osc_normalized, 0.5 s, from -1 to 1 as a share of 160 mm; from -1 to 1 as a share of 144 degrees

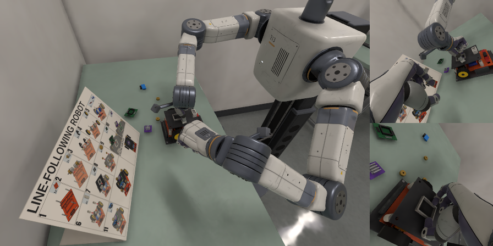R 494 4 85, -21 2 -98, 2 -100 -2, 18, tips 17 23 107, 17 68 108, 6 45 63, -10 43 56, -22 42 50. L 527 247 219, 13 -31 -94, -36 87 -34, 11, tips 15 -29 124, 15 -66 126, 6 -43 74, -10 -40 65, -21 -39 59. Base. Camera 646 549 657, -20 -65 -73, -97 25 4

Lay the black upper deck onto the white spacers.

[0.001, 0.000, -0.034, 0.000, 0.000, 0.000, 0.94, 0.000, 0.000, 0.000, 0.000, 0.000, 0.000, 0.000, 0.000, 0.000, 0.000, 0.000, 0.000, 0.000, 0.000, 0.000, 0.000, 0.000, 0.000, 0.000, 0.000, 0.000, 0.77, 0.000, 0.000, 0.000, 0.000, 0.000, 0.000, 0.000, 0.000, 0.000, 0.000, 0.000, 0.000, 0.000, 0.000, 0.000, 0.000, 0.000, 0.000]
